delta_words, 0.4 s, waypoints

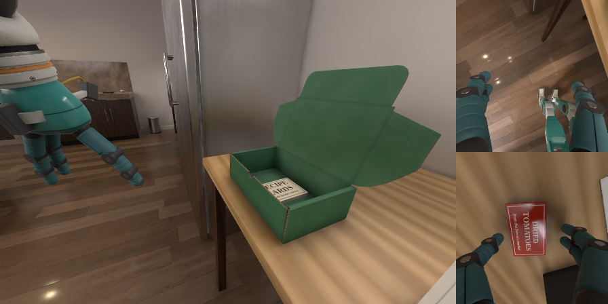R 677 231 -123, 0 100 -2, -100 0 0, 94, tips 0 -56 145, 12 55 147, -12 55 147. L -223 142 235, 3 97 23, 99 0 -13, 126, tips 0 75 145, 12 -74 146, -12 -74 146. Base. Head 8 23. Camera 271, 0 39 92, 100 0 0

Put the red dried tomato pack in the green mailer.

R right 6 down 3 away 9 close 1t500500500i500500500m500500500 L right 0t500500499i500500500m500500500 B500500500 E499500
